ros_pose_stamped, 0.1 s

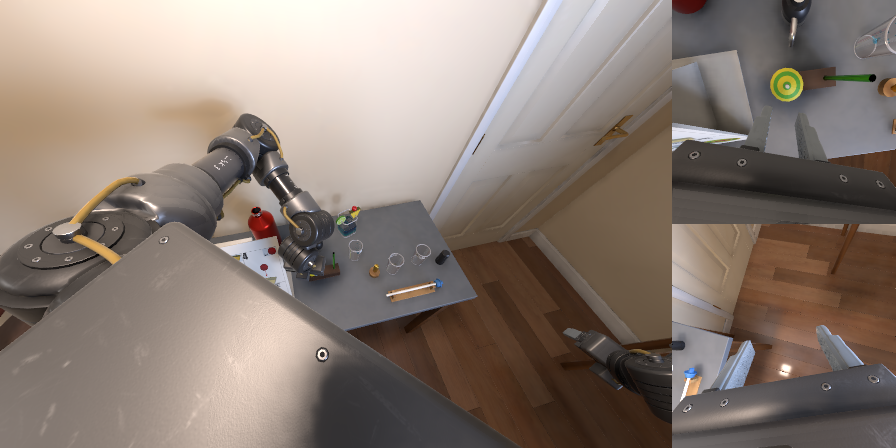R 475 -432 227, 51 -18 -84, -33 -94 0, 81. L 321 266 136, 18 9 -98, 41 -91 -1, 31. Base. Head 32 54. Camera 112 37 816, 50 30 -81, 52 -85 0
right_pose: {position: {x: 0.4754, y: -0.4320, z: 0.2267}, orientation: {x: 0.946, y: -0.160, z: 0.279, w: 0.049}}
right_gripper: {position: 0.0812}
left_pose: {position: {x: 0.3215, y: 0.2662, z: 0.1358}, orientation: {x: -0.973, y: -0.208, z: -0.099, w: 0.024}}
left_gripper: {position: 0.0312}
base: {forward: 0.0000, left: 0.0000, turn_left: 0.000}
head: {pan: 0.550, tilt: 0.950}

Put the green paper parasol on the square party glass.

right_pose: {position: {x: 0.4751, y: -0.4313, z: 0.2272}, orientation: {x: 0.945, y: -0.160, z: 0.280, w: 0.049}}
left_pose: {position: {x: 0.3416, y: 0.2755, z: 0.1177}, orientation: {x: -0.972, y: -0.213, z: -0.099, w: 0.022}}
left_gripper: {position: 0.0282}
base: {forward: 0.0001, left: 0.0000, turn_left: 0.000}
head: {pan: 0.549, tilt: 0.950}
